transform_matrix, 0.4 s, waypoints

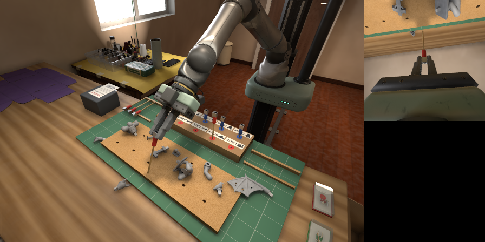R 851 -120 167, 76 -11 -65, 14 99 0, 13. Base. Camera 1122 138 491, -66 -44 -61, -56 83 0
matrix: -0.639 0.144 0.755 0.851 0.094 0.990 -0.108 -0.120 -0.763 0.002 -0.646 0.167; gripper: 0.013
base: 0.000 0.000 0.000

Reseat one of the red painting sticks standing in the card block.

matrix: -0.654 0.139 0.743 0.836 0.096 0.990 -0.101 -0.108 -0.750 0.005 -0.661 0.199; gripper: 0.000
